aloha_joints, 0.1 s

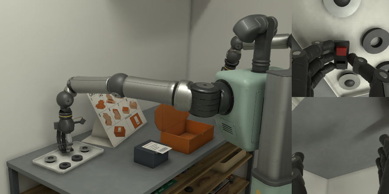R joints 130 44 -121 104 -71 8 62, 608 -272 219, 34 -3 -94, 8 100 -1, 126, tips 0 -76 145, 23 73 147, 0 74 147, -23 74 147. L joints 96 39 -137 26 -73 39 86, 605 605 40, -1 1 -100, -100 -8 1, 20, tips 0 21 144, 23 -19 146, 0 -17 146, -23 -16 147. Torso joints 658. Base. Camera -941 971 721, 86 -43 -27, -44 -90 2
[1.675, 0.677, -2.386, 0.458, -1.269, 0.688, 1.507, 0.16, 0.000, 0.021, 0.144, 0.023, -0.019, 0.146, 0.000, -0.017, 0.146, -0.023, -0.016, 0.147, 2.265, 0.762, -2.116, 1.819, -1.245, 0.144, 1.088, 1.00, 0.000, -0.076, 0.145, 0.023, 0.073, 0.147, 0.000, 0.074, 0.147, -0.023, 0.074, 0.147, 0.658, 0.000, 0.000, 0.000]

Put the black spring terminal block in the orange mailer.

[1.810, 0.756, -2.308, 0.624, -1.372, 0.559, 1.473, 0.04, 0.000, 0.000, 0.136, 0.023, -0.009, 0.143, 0.000, -0.007, 0.142, -0.023, -0.005, 0.143, 2.267, 0.763, -2.115, 1.822, -1.247, 0.145, 1.089, 1.00, 0.000, -0.076, 0.145, 0.023, 0.074, 0.147, 0.000, 0.074, 0.147, -0.023, 0.074, 0.147, 0.657, 0.000, 0.000, 0.000]
